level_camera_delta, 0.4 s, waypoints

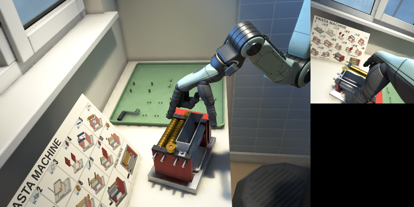R 44 518 626, -13 96 -26, -92 -1 40, 79, tips 19 -12 148, 20 120 150, 8 52 90, -13 49 80. Base. Camera 720, -7 59 81, 99 11 0

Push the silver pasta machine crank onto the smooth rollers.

R466498541500499500477t500519501i499486500m500500500r500500499 B500500500
